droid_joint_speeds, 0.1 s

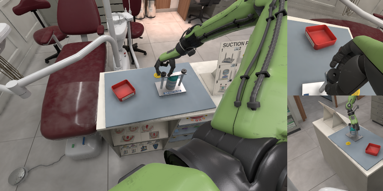R joints -46 123 88 38 99, 477 -385 152, -16 12 -98, 77 64 -4, 35, tips 15 22 124, 24 72 126, 6 72 126, -10 40 66. Torso joints 681. Base. Camera 113 -38 626, 50 -30 -81, -52 -86 0

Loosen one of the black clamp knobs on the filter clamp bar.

[0.00, 0.01, 0.00, -0.01, 0.01, 0.70, -0.002, 0.035, 0.010, 0.000, -0.059, 0.000, 0.000, -0.064, 0.000, 0.000, 0.000, 0.000, 0.000, 0.000, 0.000, 0.00]
